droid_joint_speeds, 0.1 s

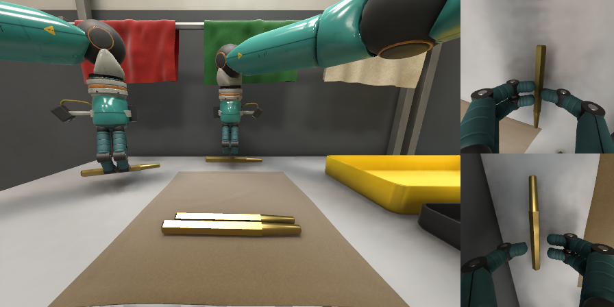R joints 110 22 -68 46 -103 86 48, 663 0 33, 17 0 -98, -98 2 -17, 27, tips 0 -23 129, 12 22 131, -12 22 131. L joints 90 67 -58 100 -92 94 78, 519 229 24, 0 0 -100, 91 41 0, 7, tips 0 14 130, 12 -11 130, -12 -11 131. Torso joints 412. Base. Head 0 13. Camera 193 0 134, 98 0 -22, 0 -100 0

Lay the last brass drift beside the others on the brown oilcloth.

[0.01, -0.02, 0.00, -0.04, 0.00, 0.00, -0.02, 0.78, 0.000, 0.000, 0.000, 0.000, 0.000, 0.000, 0.000, 0.000, 0.000, 0.00, 0.00, 0.00, 0.00, 0.00, 0.00, 0.00, 1.00, 0.000, 0.000, 0.000, 0.000, 0.000, 0.000, 0.000, 0.000, 0.000, 0.000, 0.000, 0.000, 0.00, 0.00, 0.00]
